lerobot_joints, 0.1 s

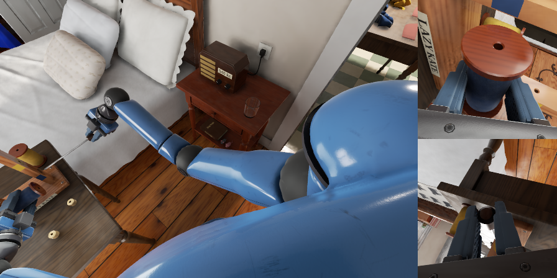R joints -23 41 69 34 -80 -93, 662 161 79, 19 68 -71, -82 -29 -50, 20. L joints 43 -7 123 52 -65 -130, 515 396 86, 94 -9 -32, 33 12 94, 45. Torso joints 552. Base. Camera 103 -36 665, 46 -27 -85, -50 -86 0
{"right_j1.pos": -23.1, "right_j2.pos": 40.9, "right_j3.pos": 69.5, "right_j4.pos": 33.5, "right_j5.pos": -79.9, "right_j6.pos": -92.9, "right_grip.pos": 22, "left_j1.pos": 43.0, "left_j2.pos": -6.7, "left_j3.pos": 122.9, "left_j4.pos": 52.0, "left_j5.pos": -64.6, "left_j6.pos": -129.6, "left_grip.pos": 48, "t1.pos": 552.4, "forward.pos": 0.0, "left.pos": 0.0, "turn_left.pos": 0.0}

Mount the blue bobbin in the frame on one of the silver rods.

{"right_j1.pos": -23.5, "right_j2.pos": 41.0, "right_j3.pos": 69.1, "right_j4.pos": 33.4, "right_j5.pos": -79.6, "right_j6.pos": -92.6, "right_grip.pos": 0, "left_j1.pos": 41.3, "left_j2.pos": -3.6, "left_j3.pos": 118.6, "left_j4.pos": 51.8, "left_j5.pos": -62.2, "left_j6.pos": -130.2, "left_grip.pos": 37, "t1.pos": 552.4, "forward.pos": 0.1, "left.pos": 0.1, "turn_left.pos": 0.0}
